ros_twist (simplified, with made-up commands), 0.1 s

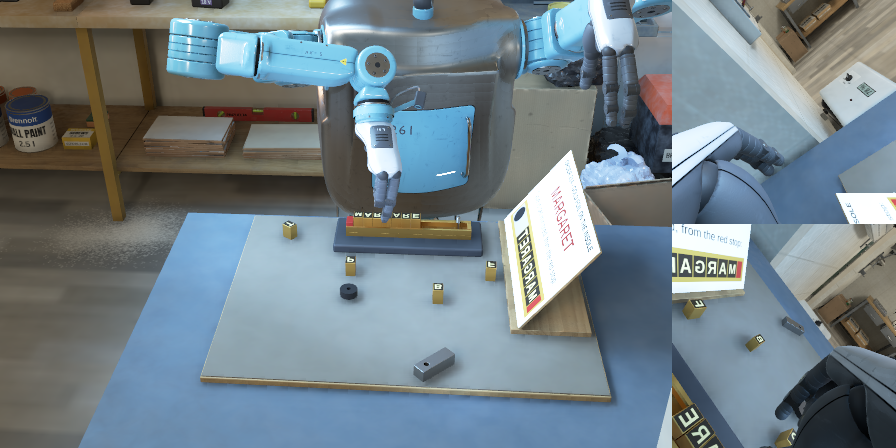R 458 -119 99, 1 -7 -100, 100 3 1, 16, tips 15 25 124, 15 70 125, 6 43 73. L 627 149 348, 0 0 -100, -100 0 0, 96, tips 15 12 123, 21 -106 124, 4 -106 125. Camera 1634 -278 816, -84 6 -53, 9 100 -3

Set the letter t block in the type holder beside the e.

right_twist: {linear: {x: -0.006, y: -0.256, z: -0.007}, angular: {x: 0.30, y: 0.11, z: 1.10}}
right_gripper: {position: 0.016}
right_thumb: {thumb_x: 0.000, thumb_y: 0.000, thumb_z: 0.000}
right_index: {index_x: 0.000, index_y: 0.000, index_z: 0.000}
right_middle: {middle_x: 0.000, middle_y: 0.000, middle_z: 0.000}
left_twist: {linear: {x: 0.000, y: 0.001, z: 0.000}, angular: {x: 0.00, y: 0.00, z: 0.00}}
left_gripper: {position: 0.096}
left_thumb: {thumb_x: 0.000, thumb_y: 0.000, thumb_z: 0.000}
left_index: {index_x: 0.000, index_y: 0.000, index_z: 0.000}
left_middle: {middle_x: 0.000, middle_y: 0.000, middle_z: 0.000}
